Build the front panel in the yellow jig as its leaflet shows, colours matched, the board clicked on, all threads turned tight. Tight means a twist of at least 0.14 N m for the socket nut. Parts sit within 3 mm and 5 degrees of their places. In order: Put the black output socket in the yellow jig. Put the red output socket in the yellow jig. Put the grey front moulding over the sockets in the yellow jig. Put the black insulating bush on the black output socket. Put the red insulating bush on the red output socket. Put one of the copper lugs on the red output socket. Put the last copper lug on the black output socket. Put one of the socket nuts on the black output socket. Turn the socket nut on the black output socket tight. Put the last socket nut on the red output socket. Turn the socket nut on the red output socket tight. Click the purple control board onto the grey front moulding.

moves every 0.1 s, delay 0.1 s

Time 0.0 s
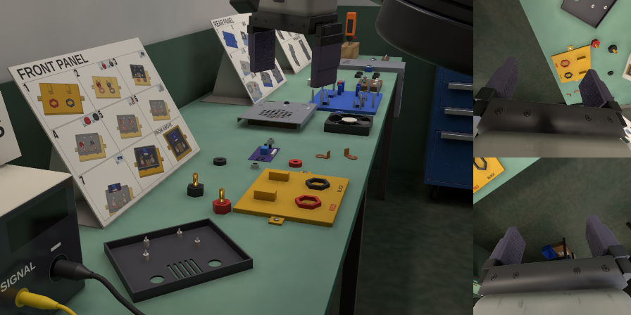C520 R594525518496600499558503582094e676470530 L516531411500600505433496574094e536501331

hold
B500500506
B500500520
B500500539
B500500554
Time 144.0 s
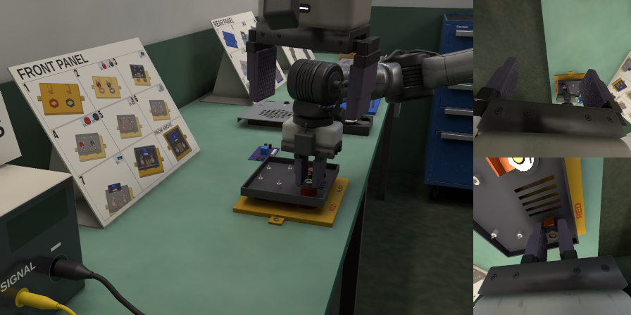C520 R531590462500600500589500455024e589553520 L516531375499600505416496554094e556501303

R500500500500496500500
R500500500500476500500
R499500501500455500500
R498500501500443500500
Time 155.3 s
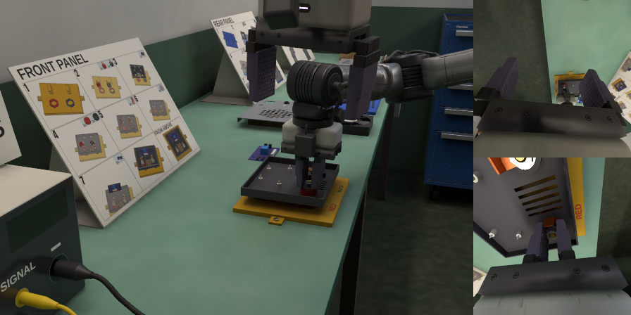C520 R531590462500600500590500456016e589553519 L516531374499600505416496554094e556501302

hold
R499500501501500500510
R499500501501500500507
hold
hold
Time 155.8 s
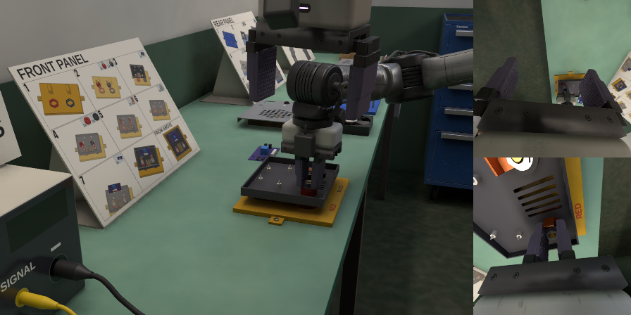C520 R531590462500600500589500455019e589553519 L516531375499600505416496554094e556501303

R500500500500496500500
R500500500500476500500
R499500501500455500500
R498500501500443500500
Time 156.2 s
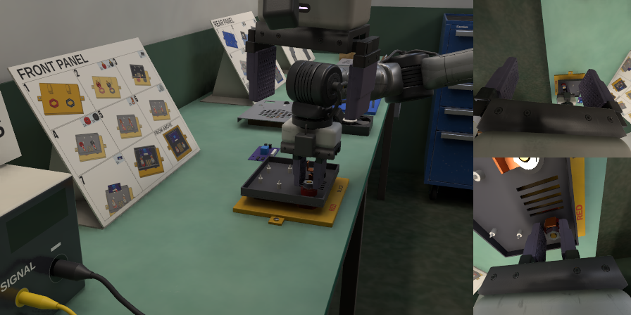C520 R531590462500600501594500467023e589553519 L516531375499600505416496554094e556501303

R497499500500441500500e498489503
R498500499500441500500
R498500499500441500500
R499500498500440500500
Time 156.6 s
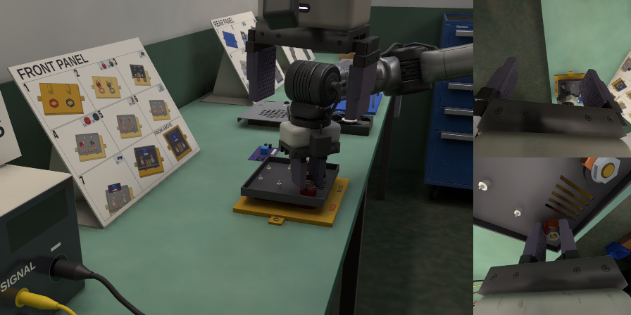C520 R530590462500600501589500545023e588549520 L516531375499600505416496554094e556501302

R499500498500440500500
R499500498500441500500
R499500498500441500500
R500499498499441500500
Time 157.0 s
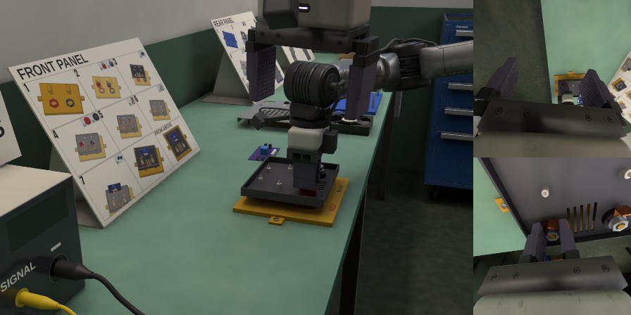C520 R530590462500600500526500597023e587547520 L516531375499600505416496554094e556501303

R501500498500441500500
R501500498500440500500
R501500498500440500500
R501500498500441500500e498491501
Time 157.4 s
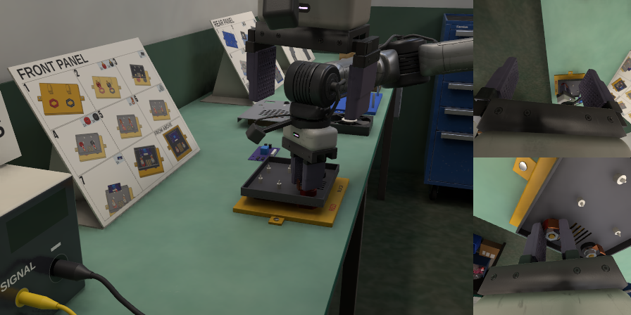C520 R530590461500600500437500577023e586544520 L516531375499600505416496554094e556501303

R502500499500441500500
R502500500500441500500
R503500500500440500500
R502500500500440500500
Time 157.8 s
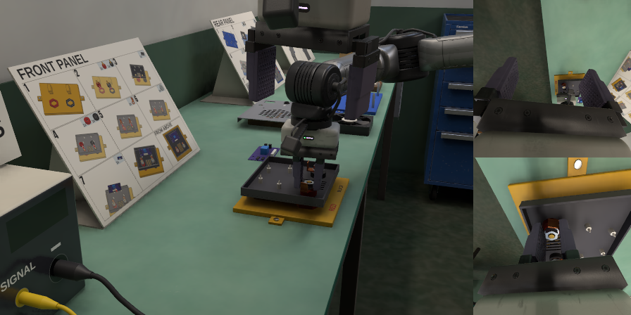C520 R530590461500600500401500516023e586542521 L516531375499600505416496554094e556501303

R502500501500444500500
R501500501500464500500
hold
hold
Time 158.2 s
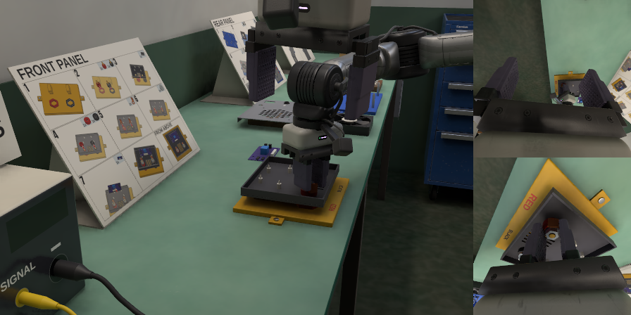C520 R531590461500600500416500446023e586541521 L516531375499600505416496554094e556501303

R500500500500500500486
hold
hold
hold
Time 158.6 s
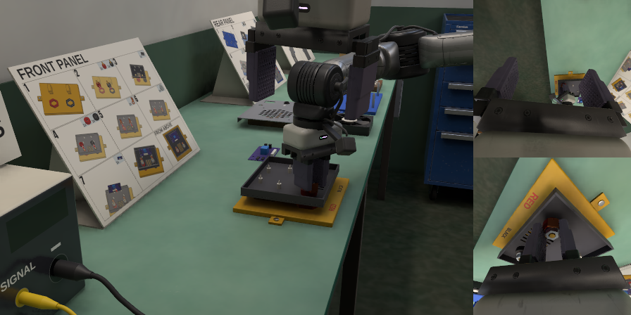C520 R531590461500600500417500444020e586541522 L516531375499600505416496554094e556501303

hold
hold
R500500500500504500500
R499500500500520500500
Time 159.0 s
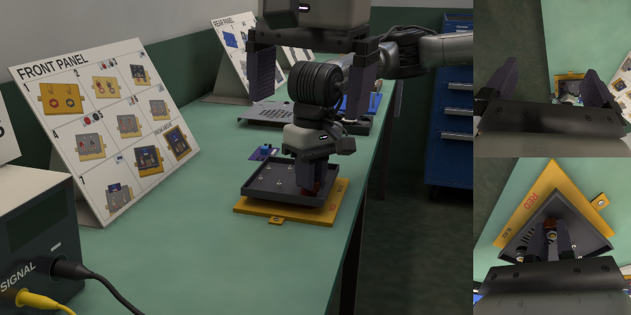C520 R531590461500600500417500445016e586541522 L516531375499600505416496554094e556501303

R498500499500539499500
R498500499500550499500
R498500500500552500500
R498500500500552501500
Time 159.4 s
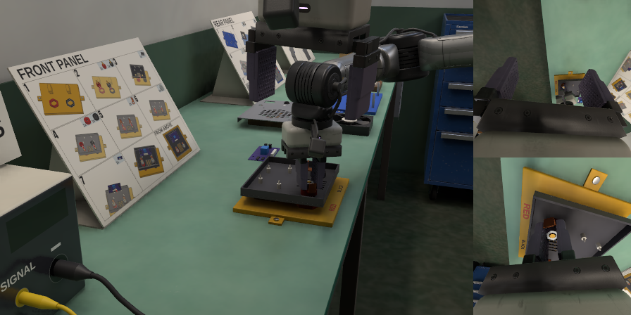C520 R531590461501600500400501496016e586542521 L516531375499600505416496554094e556501303

R498500500500552500500e500503499
R497500500500552500500
R497500501500552500500
R498500501500552500500
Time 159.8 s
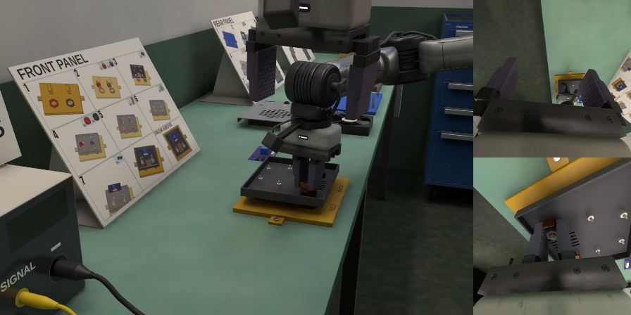C520 R530590461500600500423500564016e586544521 L516531375499600505416496554094e556501303

R498500502500552501500
R498500502500552501500
R498500502500552501500e501502500
R498500502500552500500
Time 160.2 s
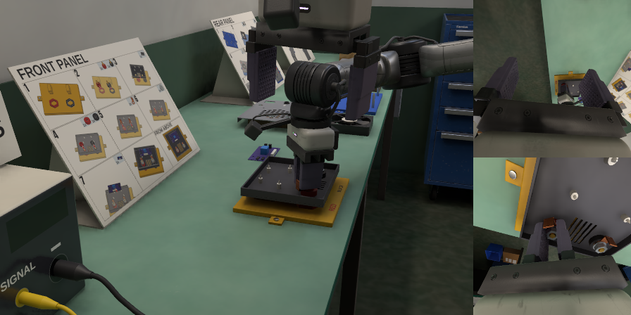C520 R530590461500600500485500599016e587546520 L516532375499600505416496554094e556501302

R498500502500549500500
R498500502500532500500
R498500501500514501500
R498500501
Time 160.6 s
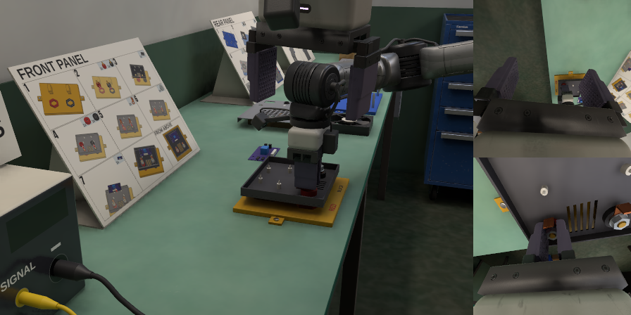C520 R530590462500600500538500592016e587547520 L516532375499600505416496554094e556501302

hold
R499500500500500500500
hold
hold
hold
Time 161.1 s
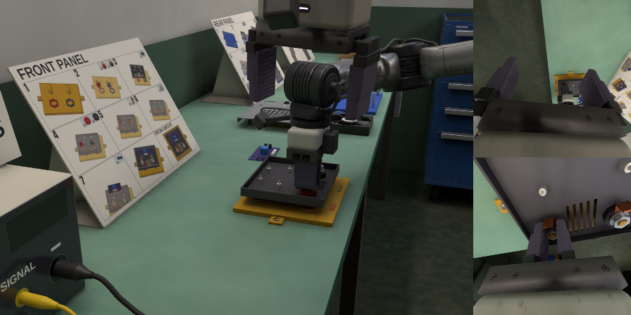C520 R530590462500600500540500592016e587547520 L516531375499600505416496554094e556501302

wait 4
R500500500500500500510
R500500500500500500507
hold
hold
hold
R504500498500500501500
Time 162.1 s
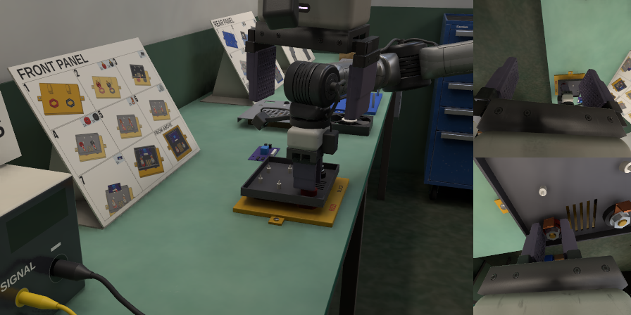C520 R530590462500600500540500592026e587547520 L516531375499600505416496554094e556501302

R510500495
R511500495
R507500498
hold
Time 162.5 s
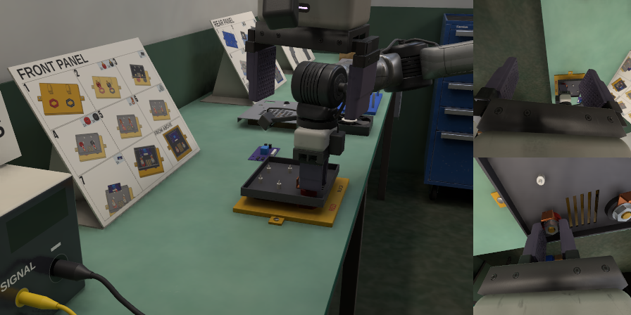C520 R533590460499600500540500592023e588548521 L516531375499600505416496554094e556501302

hold
R500500500500500500477
hold
hold
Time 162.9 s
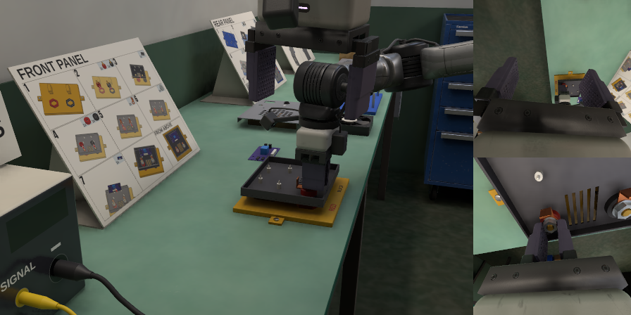C520 R534590460499600500540500592017e588548521 L516531375499600505416496554094e556501302

hold
R500501500500502500500
R499501499500509500500
R499501499500516500500
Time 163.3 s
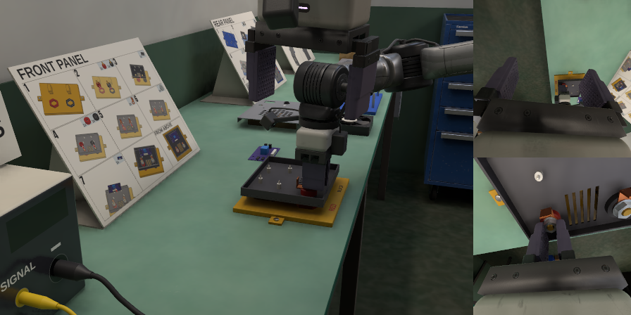C520 R534590460499600500541500591016e588548521 L516531375499600505416496554094e556501302

R499501498500520500500
R499501498500521500500
R498501498500521500500
R498500498500521500500
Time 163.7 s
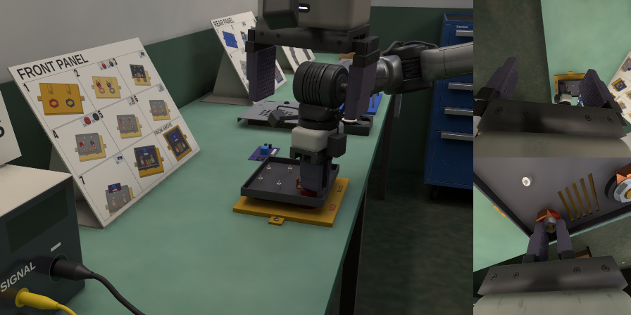C520 R533590459499600500567500574016e588549520 L516531375499600505416496554094e556501302

R498500498500521500500
R498500498500520500500
R498500499500520500500
R498500499500521500500
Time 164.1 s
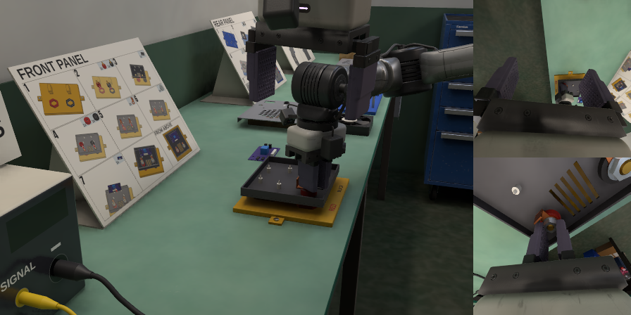C520 R533590459500600501583500556016e587550519 L516531375499600505416496554094e556501302

R497500499500521500500
R497500499500519500500
R498500499500512500500
hold
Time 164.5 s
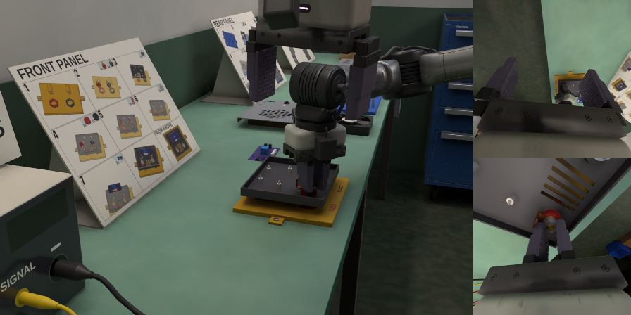C520 R532590459500600501594500533016e587551518 L516531375499600505416496554094e556501302

hold
R499500499500502501510
R499500499500501501505
hold
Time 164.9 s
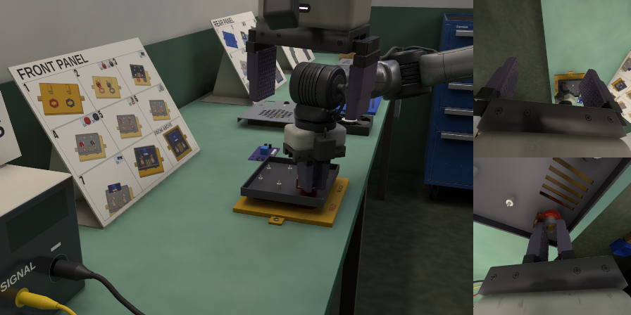C520 R532590459500600501595500531016e587551518 L516531375499600505416496554094e556501302

R499500499499501500500
hold
hold
R501498500
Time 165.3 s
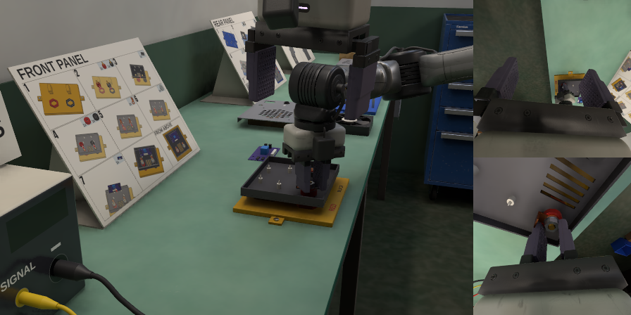C520 R531590458500600500595500530021e587551518 L516531375499600505416496554094e556501302

R501489498501499500500
R501480500502498501500
R497478513505493502500
R495484529508488503512
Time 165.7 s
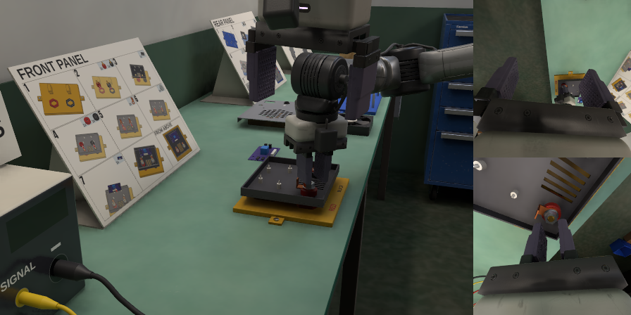C520 R532585458499600502595501532021e586550518 L516531375499600505416496554094e556501302

R492492542510485504500
R491499548510485505500
R490503549510485506500
R490503549509484506500
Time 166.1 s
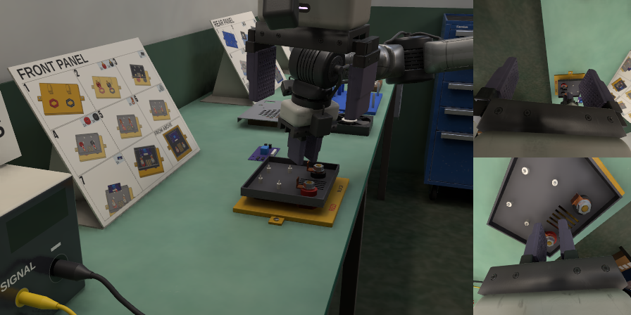C520 R528582478489598516585501553021e592544526 L516531375499600505416496554094e556501302

R490503549509484507500e523489519
R490503549509484507500e525489519
R489503549509485508500
R489503548508485508500
